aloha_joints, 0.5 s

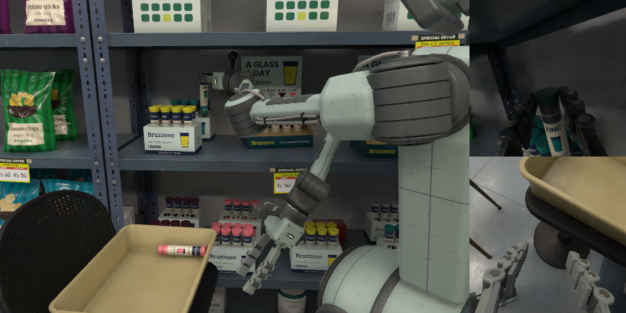R joints 76 6 -115 110 -148 53 68, 383 195 565, 29 50 -82, 87 -50 0, 55. L joints 79 -6 -68 44 -19 -39 -98, 910 -101 971, 99 -12 5, -12 -99 0, 33. Torso joints 218. Camera -111 674 1028, 72 -64 -26, -67 -75 0
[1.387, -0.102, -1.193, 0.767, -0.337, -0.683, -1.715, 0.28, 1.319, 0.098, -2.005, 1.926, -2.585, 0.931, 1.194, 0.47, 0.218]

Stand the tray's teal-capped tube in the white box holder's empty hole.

[1.376, -0.117, -1.202, 0.732, -0.369, -0.665, -1.691, 0.20, 1.319, 0.097, -2.005, 1.926, -2.585, 0.932, 1.194, 0.47, 0.218]
